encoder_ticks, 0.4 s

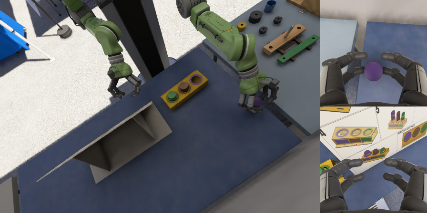R joints -11 -67 54 119 -1 -85 154, 372 -247 119, 59 -31 -74, -46 -89 0, 42, tips 18 -29 131, 18 29 130, -18 29 131, -18 -29 131. L joints -4 1 48 49 10 -66 119, 705 176 57, 66 6 -75, 8 -100 0, 26, tips 18 21 130, 18 -20 130, -18 -26 130, -18 26 130. Torso joints 651. Base. Camera 755 -153 655, -43 0 -90, 49 84 -23
1923,1281,2662,3399,2034,1077,3801,42,18,-29,131,18,29,130,-18,29,131,-18,-29,131,1998,2057,2589,2602,2167,1302,3396,26,18,21,130,18,-20,130,-18,-26,130,-18,26,130,651,0,0,2048

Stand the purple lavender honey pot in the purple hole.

1922,1279,2661,3401,2034,1078,3802,42,19,-30,131,18,29,130,-18,29,131,-18,-29,131,1988,1971,2682,2677,2218,1207,3399,4,18,15,127,18,-6,123,-18,-8,123,-18,9,123,651,0,0,2048
